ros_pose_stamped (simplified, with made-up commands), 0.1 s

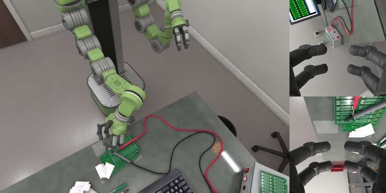R 683 -376 90, 4 -60 -80, 100 1 4, 20, tips 18 -18 131, 18 18 131, -18 17 130, -18 -17 130. L 551 142 250, 84 -36 -41, -25 41 -88, 32, tips 18 24 131, 18 -24 131, -18 -24 131, -18 24 131. Camera 992 -416 865, -44 33 -84, 58 82 3
right_pose: {position: {x: 0.6834, y: -0.3764, z: 0.0897}, orientation: {x: 0.672, y: 0.671, z: -0.208, w: 0.237}}
right_gripper: {position: 0.0199}
right_thumb: {thumb_x: 0.0184, thumb_y: -0.0179, thumb_z: 0.1309}
right_index: {index_x: 0.0184, index_y: 0.0180, index_z: 0.1306}
right_middle: {middle_x: -0.0184, middle_y: 0.0172, middle_z: 0.1302}
right_ring: {ring_x: -0.0184, ring_y: -0.0173, ring_z: 0.1304}
left_pose: {position: {x: 0.5507, y: 0.1423, z: 0.2498}, orientation: {x: -0.361, y: 0.758, z: -0.407, w: 0.361}}
left_gripper: {position: 0.0324}
left_thumb: {thumb_x: 0.0184, thumb_y: 0.0242, thumb_z: 0.1308}
left_index: {index_x: 0.0184, index_y: -0.0242, index_z: 0.1305}
left_middle: {middle_x: -0.0184, middle_y: -0.0241, middle_z: 0.1307}
left_ring: {ring_x: -0.0184, ring_y: 0.0241, ring_z: 0.1307}

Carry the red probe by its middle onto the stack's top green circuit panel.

right_pose: {position: {x: 0.6610, y: -0.4205, z: 0.1045}, orientation: {x: 0.672, y: 0.669, z: -0.211, w: 0.236}}
right_gripper: {position: 0.0202}
right_thumb: {thumb_x: 0.0184, thumb_y: -0.0187, thumb_z: 0.1309}
right_index: {index_x: 0.0184, index_y: 0.0181, index_z: 0.1305}
right_middle: {middle_x: -0.0184, middle_y: 0.0169, middle_z: 0.1303}
right_ring: {ring_x: -0.0184, ring_y: -0.0170, ring_z: 0.1303}
left_pose: {position: {x: 0.5509, y: 0.1422, z: 0.2500}, orientation: {x: -0.361, y: 0.757, z: -0.406, w: 0.362}}
left_thumb: {thumb_x: 0.0184, thumb_y: 0.0250, thumb_z: 0.1309}
left_index: {index_x: 0.0184, index_y: -0.0243, index_z: 0.1304}
left_middle: {middle_x: -0.0184, middle_y: -0.0239, middle_z: 0.1304}
left_ring: {ring_x: -0.0184, ring_y: 0.0239, ring_z: 0.1304}
